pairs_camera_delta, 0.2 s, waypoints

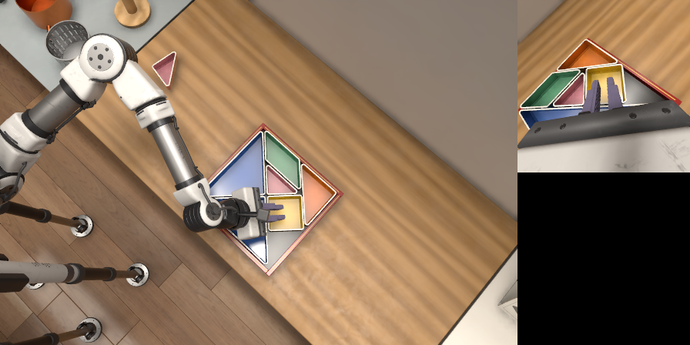R 47 96 1062, 72 4 69, 15 96 -22, 14. Base. Camera 1149, 0 -23 -97

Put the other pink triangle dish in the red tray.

position x=-24 y=-52 z=+9 rotation rx=+0.0 ry=-2.7 rz=-9.5 grip=+3 | base forward=+0 left=+0 turn_left=+0.0
